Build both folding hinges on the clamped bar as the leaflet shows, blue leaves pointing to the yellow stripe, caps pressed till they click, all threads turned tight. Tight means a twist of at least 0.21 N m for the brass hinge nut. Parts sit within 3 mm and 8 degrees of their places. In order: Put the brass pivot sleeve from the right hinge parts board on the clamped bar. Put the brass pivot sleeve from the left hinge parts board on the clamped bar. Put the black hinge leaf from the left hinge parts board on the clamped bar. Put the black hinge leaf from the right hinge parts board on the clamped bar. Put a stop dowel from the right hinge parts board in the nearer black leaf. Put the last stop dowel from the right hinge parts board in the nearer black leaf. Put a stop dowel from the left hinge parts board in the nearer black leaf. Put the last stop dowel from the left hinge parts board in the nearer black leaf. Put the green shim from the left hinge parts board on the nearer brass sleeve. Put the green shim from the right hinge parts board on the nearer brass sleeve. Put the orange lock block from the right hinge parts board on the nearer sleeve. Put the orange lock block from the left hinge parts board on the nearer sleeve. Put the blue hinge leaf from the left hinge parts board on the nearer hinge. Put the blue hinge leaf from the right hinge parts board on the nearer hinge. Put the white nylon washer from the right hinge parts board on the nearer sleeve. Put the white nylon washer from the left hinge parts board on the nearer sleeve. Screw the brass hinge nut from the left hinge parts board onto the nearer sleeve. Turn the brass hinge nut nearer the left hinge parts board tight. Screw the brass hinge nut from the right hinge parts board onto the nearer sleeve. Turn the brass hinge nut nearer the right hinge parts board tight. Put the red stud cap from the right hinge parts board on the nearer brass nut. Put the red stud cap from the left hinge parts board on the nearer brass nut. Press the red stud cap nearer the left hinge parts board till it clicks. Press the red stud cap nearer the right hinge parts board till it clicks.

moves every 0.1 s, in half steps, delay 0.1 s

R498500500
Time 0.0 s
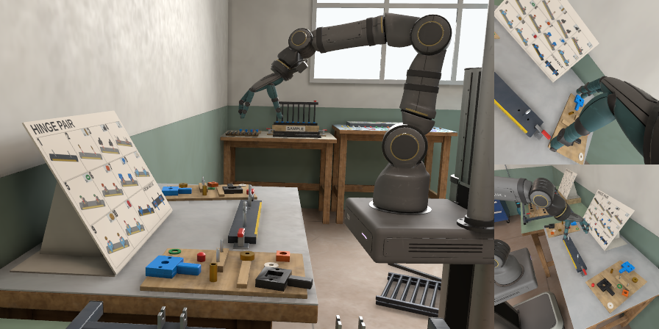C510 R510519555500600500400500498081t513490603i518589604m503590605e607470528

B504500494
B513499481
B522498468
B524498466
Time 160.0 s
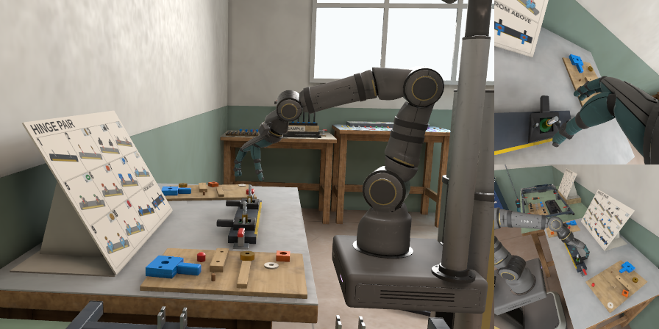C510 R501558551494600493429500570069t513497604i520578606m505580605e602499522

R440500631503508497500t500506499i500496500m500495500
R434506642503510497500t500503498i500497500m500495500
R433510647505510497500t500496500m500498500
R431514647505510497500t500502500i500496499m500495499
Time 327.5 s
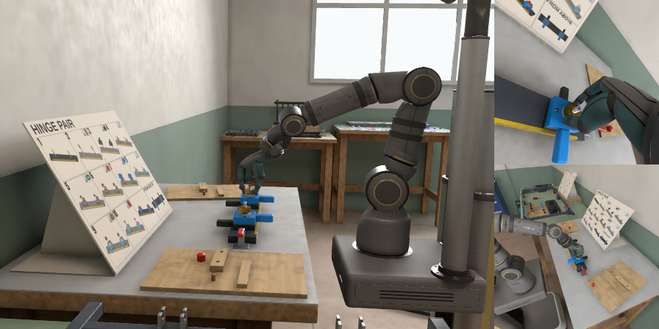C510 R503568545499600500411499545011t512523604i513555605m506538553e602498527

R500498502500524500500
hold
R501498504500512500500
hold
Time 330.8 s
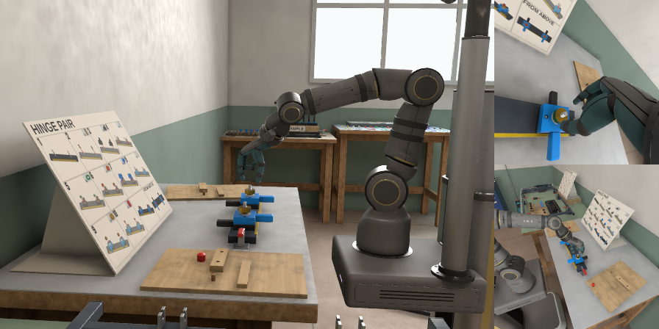C510 R503560545500600500418500558023t512514605i513565606m505536564e603499526

Rt501479498i504519497m500551533
Rm501542517
Ri503505499m501529503
hold
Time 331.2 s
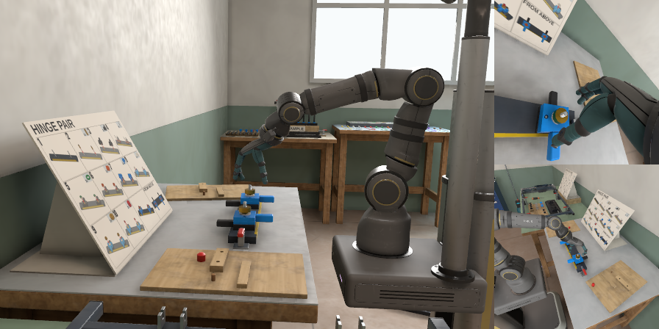C510 R503560545500600500418500558079t513491604i517587605m505578606e603499526

Rt500499500i502500500
Ri501500500
R498496509t500510501i501496501m500494500
R498488517t500512501i500491500m500488500
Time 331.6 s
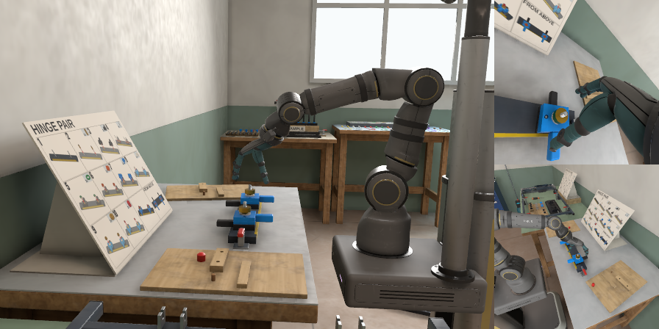C510 R503560545500600500418500558081t513489603i520587605m505590605e603499526

R499482539t500512501i500489500m500488500
R497484568t500512500m500488500
R498494599500498500500t500512500i500492499m500488500
R496504624t500512500i500489500m500488500
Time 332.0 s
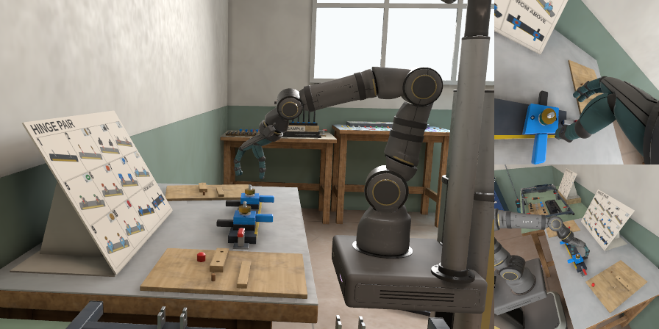C510 R503558552500600500418500558058t513505605i520576605m505575605e603498526

R495514641500498500500t500512500i500488500m500488500
R495528649t500509500i500488500m500490500
R497540638502498500500t500508499i500497500m500496499
R498552617502498500500t500499500i500499500m500498500
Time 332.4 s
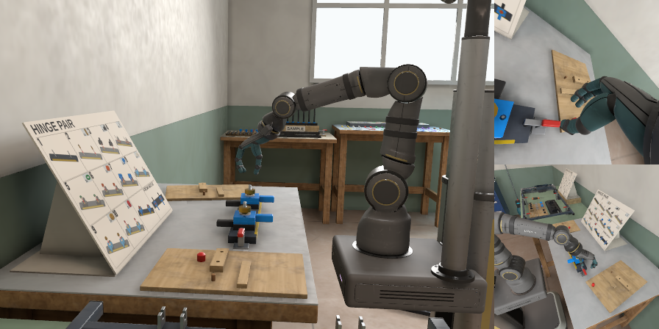C510 R502560575500600499418500557032t513517605i520562605m505562605e597497530

R499558586t500501500i500498500m500498500
R498556554t501515496i499490498m500491498
R498548529t500501500i500498500m500498500
R499534513t500509498i500496499m500495499
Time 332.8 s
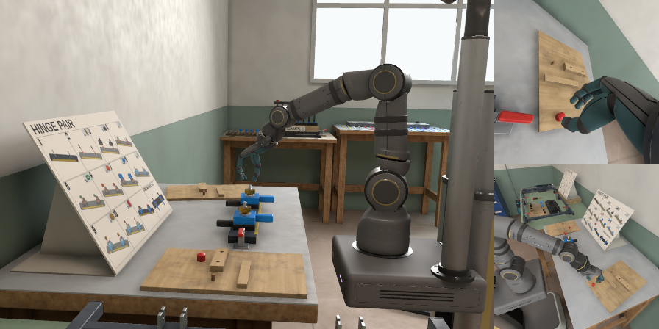C510 R502569589500600500417500556020t513524603i519557605m505557604e588497535

R499520504t499493502i501503501m500503501
hold
hold
hold
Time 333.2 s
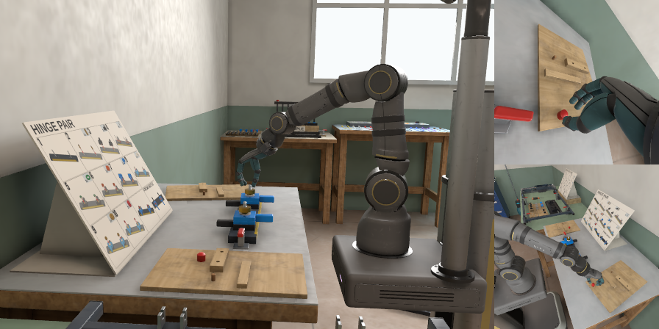C510 R502573589500600500417500556025t512521604i520559605m505558605e585497536

Rm500501500
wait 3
R500500500
hold
hold
R498514500t501504499i500498500m500499500
R498528500500498500500t501512498i499495499m500496499
R498534500t501505499i500498500m500499500
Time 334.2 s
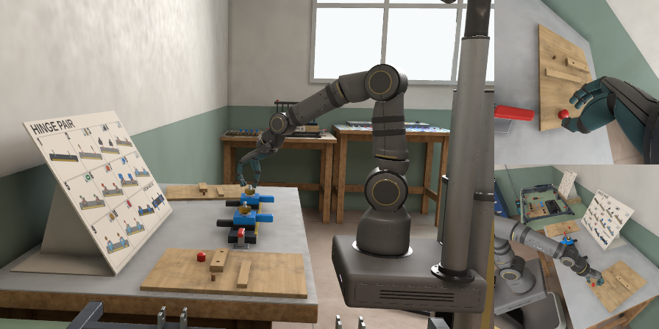C510 R502574589500600500417500556025t513521604i520558605m505559605e585497536

R498528500t500499500m500499500
R500518500
hold
hold
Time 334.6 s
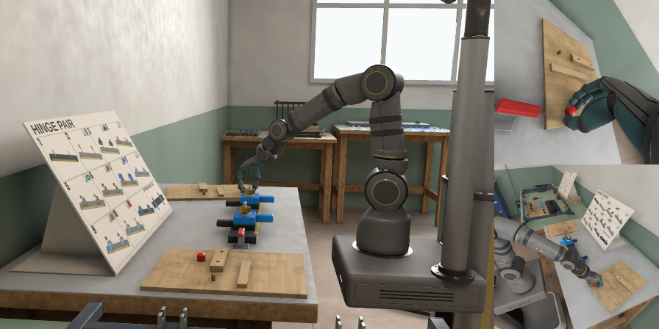C510 R502578589500600500417500555021t513523604i520557605m505557605e583497536

R498500500
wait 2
Rt500504500i500495500m500496500
hold
Ri500495500m500496500
Rt500503500i500494500m500496500
Rt500503500i500494500m500496500
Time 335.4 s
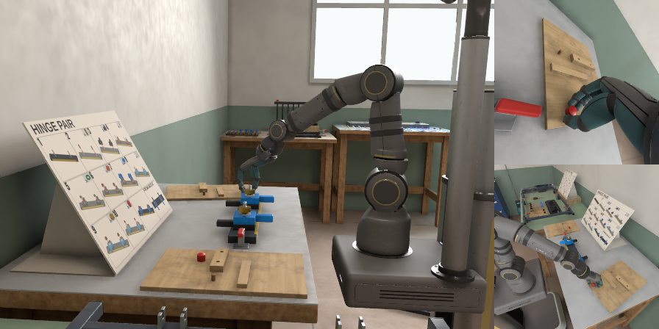C510 R502578589500600500417500555015t513525604i520552605m505554605e583497537

Rt500503500i500494499m500496500
Rt500499500i500495499m500495500
Rt500501500i499498500m500499500
Rt501506498i499497499m500499499
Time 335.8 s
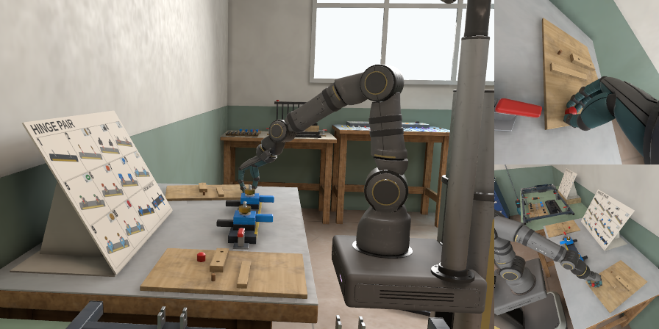C510 R502578589500600500417500555010t513526605i521548606m505550605e583497537

Rt501511497i499496498m500498498
R500498500t501512496i499495498m500497498
R500490500t501511497i499494498m500496498
R500474498
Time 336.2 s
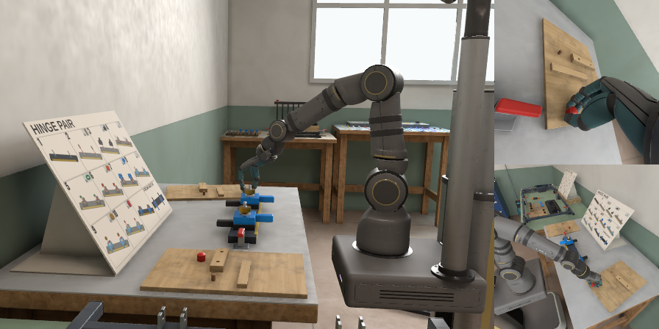C510 R502578589500600500417500555008t513528604i520547605m505550605e583497537

R499456496
R500438475
R500424445500500502500
R500420412
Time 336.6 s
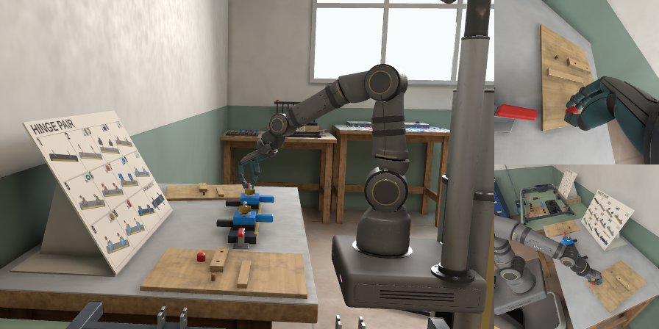C510 R502573588500600500417500555008t513528604i521547605m506550605e586497535

R503432388503500503500
R504450374
R504468366502500502500
R503480370500500502500
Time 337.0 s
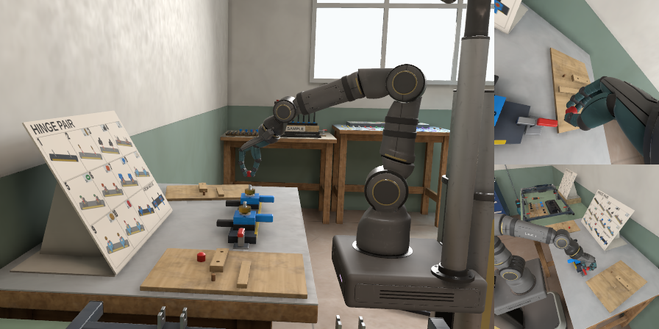C510 R502561572498600501417498555008t513528604i521547605m506550605e598497530

R502490383500500502500
R502500403500500502500
R501508426
R501512451
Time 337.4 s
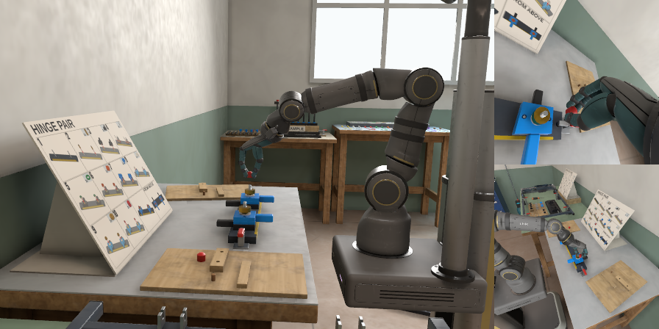C510 R503558551497600503417496555008t513528604i521547605m506550605e604499526

R500514471
R497512488
hold
hold
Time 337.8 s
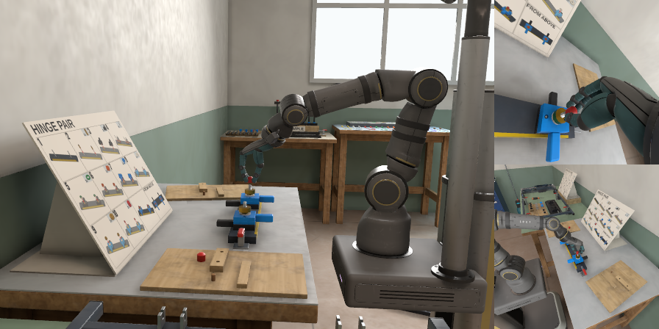C510 R503560545496600503417495555008t513528604i521547605m506550605e605499525

hold
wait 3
R500500502497500503500
R500502502493500504500
R500508502493500504500
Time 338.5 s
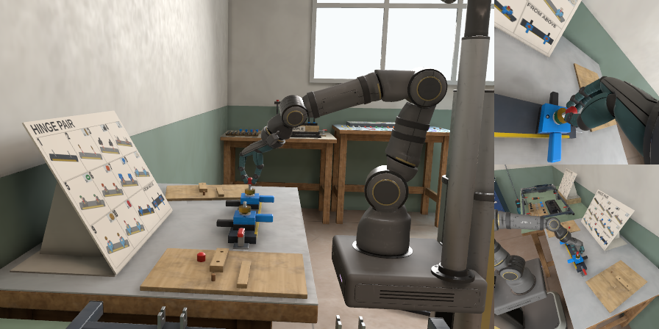C510 R503561545496600502417496555008t513528604i521547605m506550605e605499525

R498512502
R498514502
R498514502
R498512500
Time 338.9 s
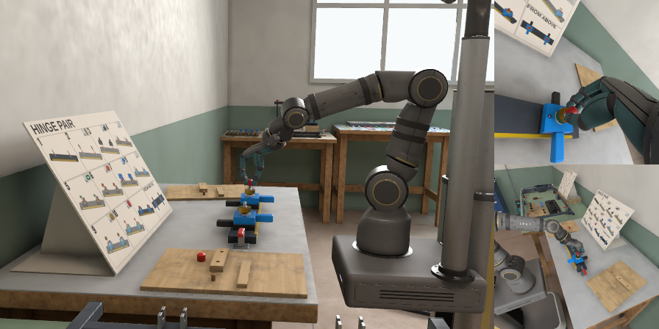C510 R503562545494600499417496555008t513528604i521547605m506550605e605499525

hold
R500504500
hold
hold
Rt502507498i499496499m499496499
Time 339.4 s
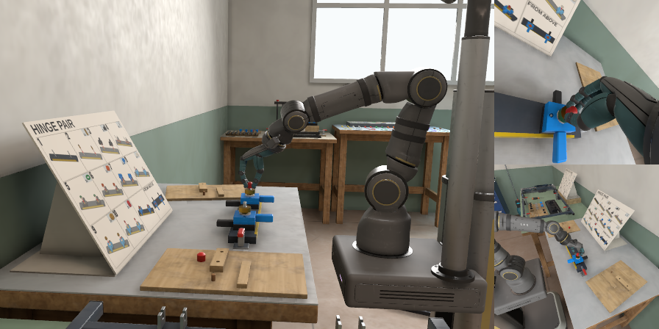C510 R503564545494600499417496555008t513529604i521547605m506550605e605499525

R498504500t501502500i499498500m500499500
Rt500499500i500501500m500501500
R498502502t500498500
R498496502t500498500i500502500m500502500
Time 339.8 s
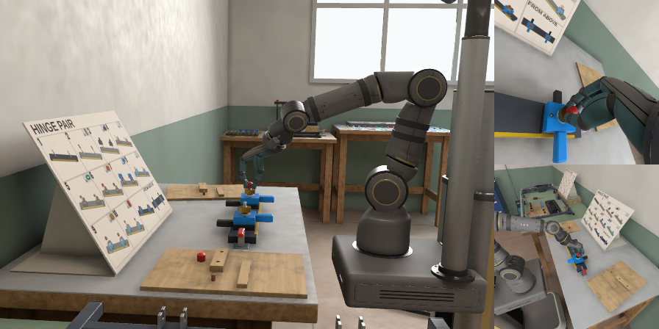C510 R503564545494600499417496555010t513527604i521548606m505551605e605499525

R498488502t500498500i500503500m500503500
R498474500t500494500i500508499m500506500
R497466497500498500500t500492500i500511499m500508500
R492462475500486500500t500494500
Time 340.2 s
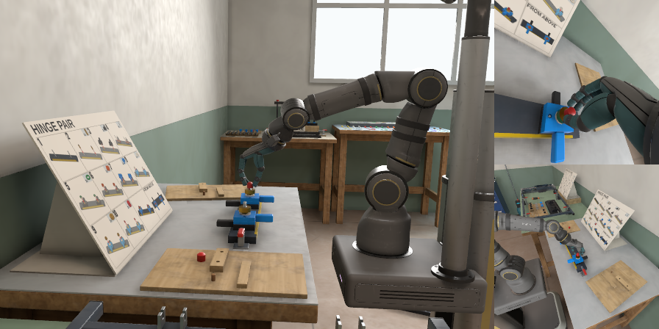C510 R503562545494600499417496555018t513524604i521553605m505555605e605499525

R486466446500472500500i499505500
R476476405500454498500
R467486376500442498500
R463496357502434498500
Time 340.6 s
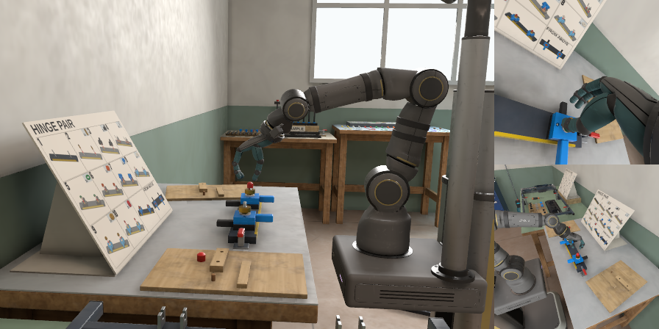C510 R501557535495600498409496540028t513519604i520560605m505560605e606499527

R462502351502430498500
R461506349502428498500
R461508349500428498500
R461510349500430498500
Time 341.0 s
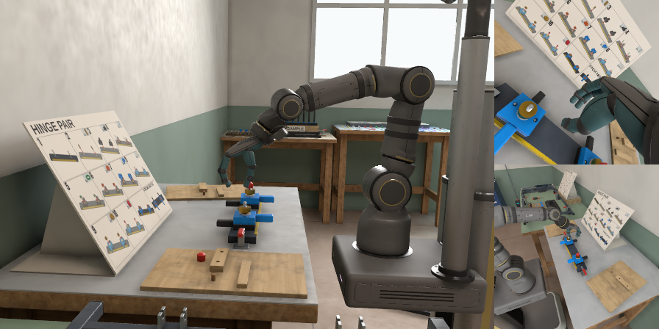C510 R494557510498600498400498502029t513519604i520560605m505560605e598497530

R461512349500430500500
R461516349500430500500
R461520349500428500500
R461526349500428500500
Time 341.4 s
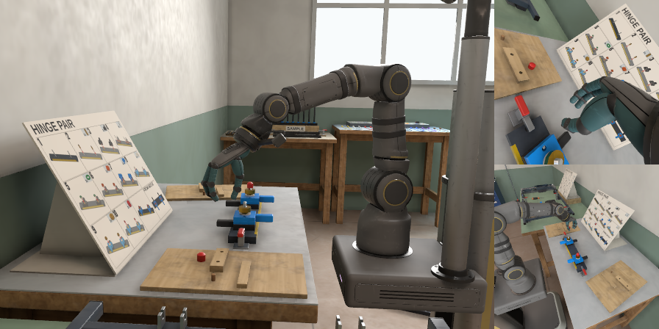C510 R488559485499600499407499463029t513519604i520560605m505560605e584497529

R462532353502430500500
R468542368500436500500
R473548391500444500500
R480550422498456500500
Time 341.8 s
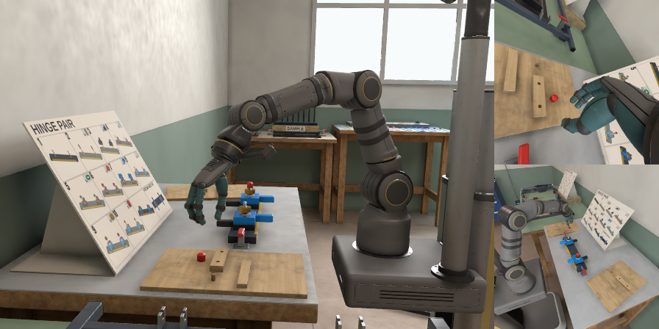C510 R482564461501600500428501430029t513519604i520560605m505560605e566501524

R487546452500466500500
R492536475498478500500
R496526491500486502500
hold
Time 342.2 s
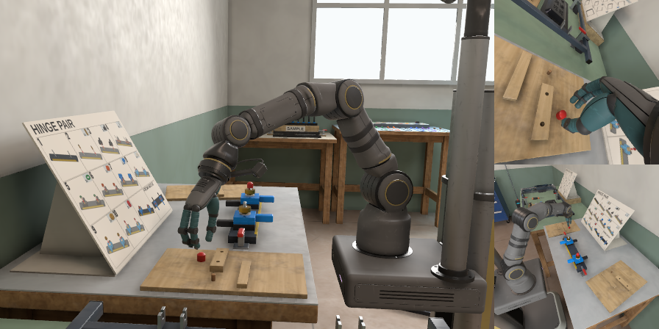C510 R480572453501600500443501418029t513519604i520560605m505560605e555507521

hold
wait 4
R501498504
hold
hold
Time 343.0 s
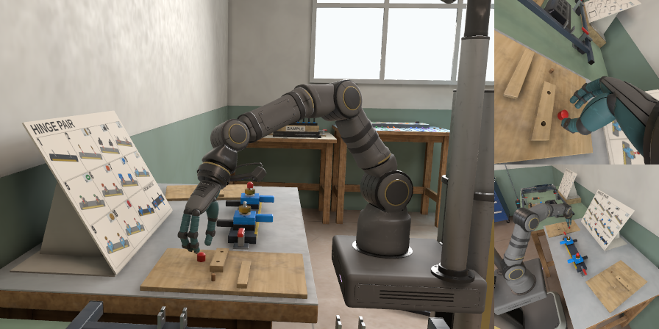C510 R480573453500600501445500417029t513519604i520560605m505560605e554508521

hold
R500512502t500502500i500498500m500498500
R500526502i500499500m500499500
R500532502t501507499i500497500m500497499
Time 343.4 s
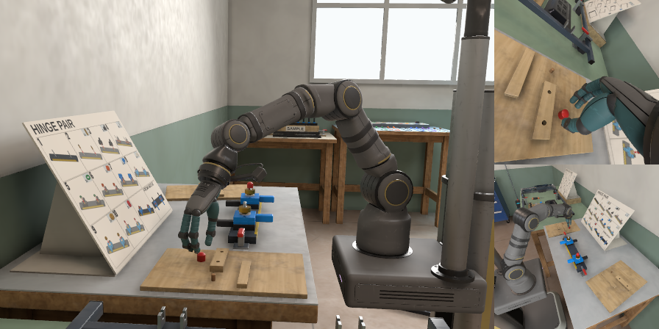C510 R480574453500600501445500417027t513520604i520559605m505559605e554508521

R500528502t500500501i500501500m500500501
Rt500503500i500498500m500498500
Rt499499500i500499500
Rt500503499i500498500
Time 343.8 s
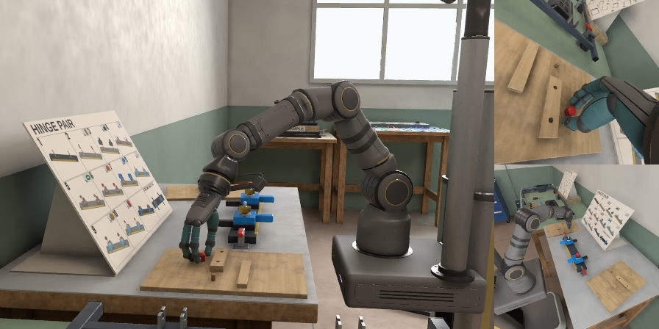C510 R480578453500600501445500417023t513522604i520558605m505558605e553509521

R498500500t500499500
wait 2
Rt500503500i500496500m500496500
R500498502t500504500
Ri500496500m500496500
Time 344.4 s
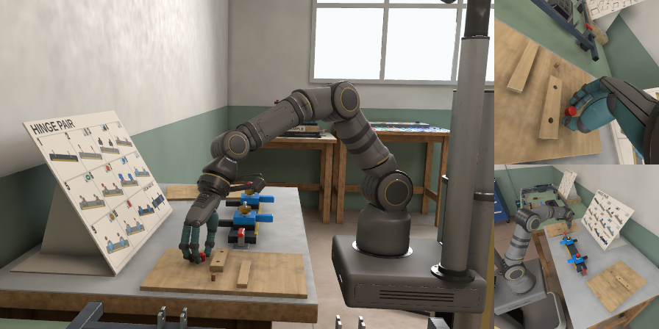C510 R480578453500600501445500417021t513522604i520556605m505556605e552509521

Rt500503500i500496500m500496500
Rt500503500i500496500m500496500
Rt500503500i500496500m500496500
Rt500499500i500495500m500495500
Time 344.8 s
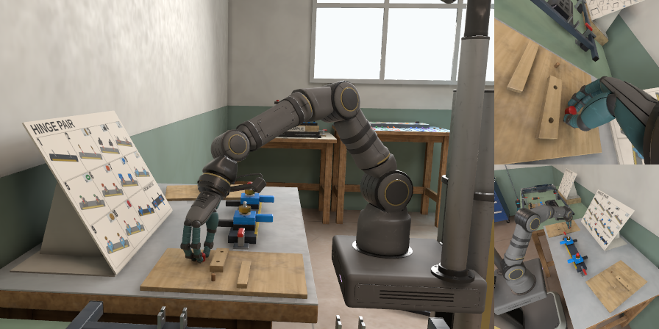C510 R480578453500600501445500417012t513526604i520551605m505551605e553509521

Rt500502499i500499499m500499499
Rt500507498i499498499m500498499
Rt501513496i499498498m500498498
R500496502i499497499
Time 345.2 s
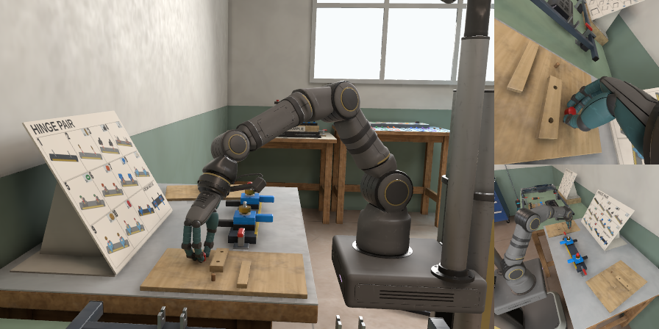C510 R480578453500600501445500417011t513526604i520549605m506550605e553509521

R500488502t501510497i499495498m499496498
R501472504t501508498m499495498
R502452510498500500500
R511434532m500495498
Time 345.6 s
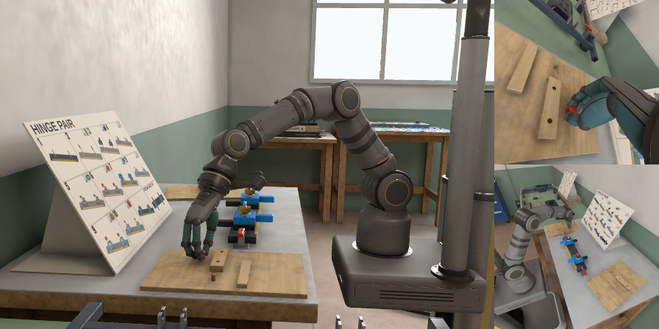C510 R480577453500600501445500417008t513529604i520550605m505550605e553508521

R525420566496500501500
R541422599
R551434624496500501500
R558452635
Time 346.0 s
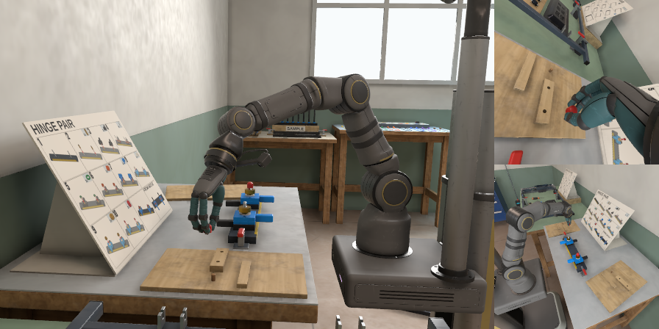C510 R483565461499600499444499417008t513529604i520550605m505549605e561503526

R559468642496500501500
R558480636
R553490625498500500500
R543498605498500500500
